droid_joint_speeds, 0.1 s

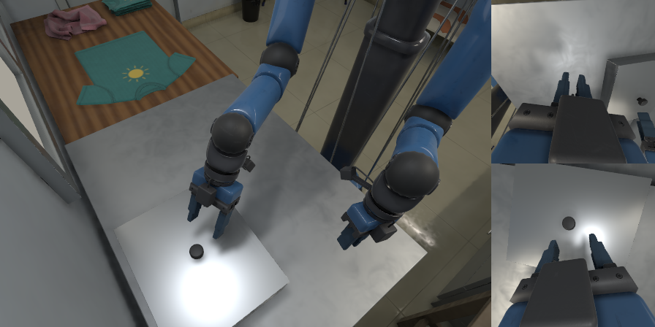R joints -23 25 81 -6 -79 13, 650 0 140, 47 9 -88, 17 -98 0, 60. L joints 7 0 119 4 -106 59, 457 248 131, 21 -4 -98, 88 -42 21, 18. Torso joints 730. Base. Camera 787 235 729, -43 -39 -81, -69 72 2

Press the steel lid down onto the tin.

[0.03, -0.63, 1.00, 0.02, -0.37, -0.07, 0.36, 0.00, 0.00, 0.00, 0.00, 0.00, 0.00, 0.81, 0.000, 0.000, 0.000, 0.00]
